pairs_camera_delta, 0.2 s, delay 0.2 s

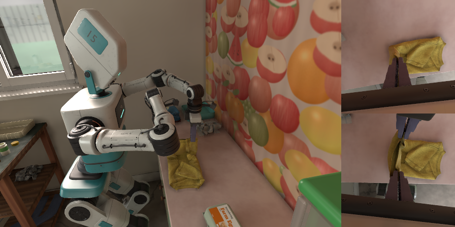R -3 135 1001, 27 82 50, 3 51 -86, 4. L 112 127 1003, 1 86 52, 3 52 -86, 4. Base. Camera 701, -8 -90 -43

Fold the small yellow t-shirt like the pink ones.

R: position x=-1 y=-6 z=+12 rotation rx=+0.1 ry=-2.0 rz=-0.6 grip=+1 | L: position x=+0 y=-7 z=+15 rotation rx=+0.1 ry=-2.1 rz=-0.6 grip=-1 | base forward=+0 left=+0 turn_left=-2.5
